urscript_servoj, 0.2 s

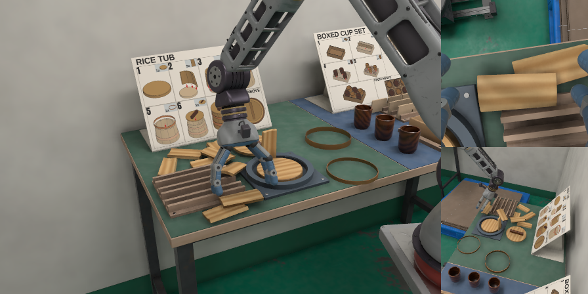R joints 44 34 108 15 59 -67, 660 -277 67, -9 38 -92, 97 22 0, 114, tips 18 -65 147, 18 65 146, -18 65 147, -18 -65 147. Torso joints 360. Camera 723 543 562, -1 -90 -44, -100 4 -5
servoj([0.7739, 0.5951, 1.8816, 0.2547, 1.0245, -1.1738])
rq_move(24)
set_thumb([0.018, -0.065, 0.147])
set_index([0.018, 0.065, 0.146])
set_middle([-0.018, 0.065, 0.147])
set_ring([-0.018, -0.065, 0.147])
set_torso([0.360])

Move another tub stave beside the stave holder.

servoj([0.7707, 0.6048, 1.8870, 0.2514, 1.0018, -1.1713])
rq_move(25)
set_index([0.018, 0.065, 0.147])
